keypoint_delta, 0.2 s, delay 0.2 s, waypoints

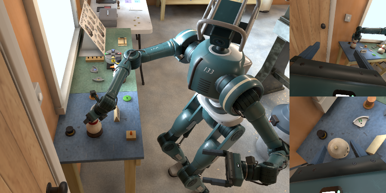R -237 943 867, -46 82 35, 60 0 80, 76. L 246 782 496, -98 7 17, 17 5 98, 110. Base. Camera 1057, 2 67 74, 100 -3 0

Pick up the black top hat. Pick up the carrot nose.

R525450480 L456527531518537482506518579 B500500500
